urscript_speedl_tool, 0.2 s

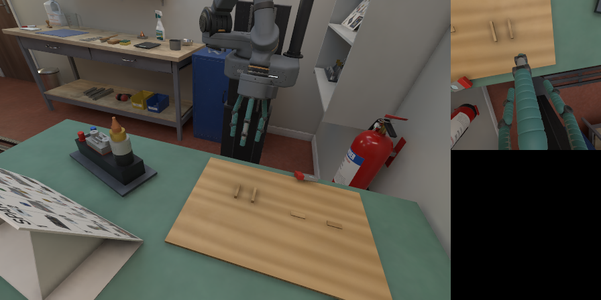R 94 384 590, -9 96 -26, -95 -16 -28, 84. Base. Camera 507, 5 60 80, 100 -8 0

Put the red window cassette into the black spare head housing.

speedl(in_tool([0.085, -0.194, 0.013, -0.08, 0.12, -0.72]), a=5)
rq_move(88)
set_base([0.000, 0.000, 0.00])
